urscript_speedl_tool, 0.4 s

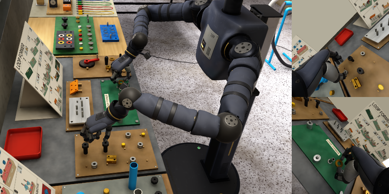R -57 838 1212, 1 100 -1, -85 0 -52, 13, tips 17 27 107, 18 66 108, 6 44 68, -10 42 60, -22 40 54. L -109 778 770, 0 100 0, 100 0 3, 36, tips 15 -21 125, 24 -73 125, 6 -73 125, -10 -40 66, -21 -39 60. Base. Camera 890, 5 60 80, 100 -8 0

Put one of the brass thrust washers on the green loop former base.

speedl(in_tool([0.045, 0.027, 0.018, 0.05, 0.05, 0.00]), a=5) # right
rq_move(230) # right
set_thumb([0.000, 0.000, 0.000]) # right
set_index([0.000, 0.000, 0.000]) # right
set_middle([0.000, 0.000, 0.000]) # right
set_ring([0.000, 0.000, 0.000]) # right
set_little([0.000, 0.000, 0.000]) # right
speedl(in_tool([0.000, 0.000, 0.000, 0.00, 0.00, 0.00]), a=5) # left
rq_move(157) # left
set_thumb([0.000, 0.000, 0.000]) # left
set_index([0.000, 0.000, 0.000]) # left
set_middle([0.000, 0.000, 0.000]) # left
set_ring([0.000, 0.000, 0.000]) # left
set_little([0.000, 0.000, 0.000]) # left
set_base([0.000, 0.000, 0.000])
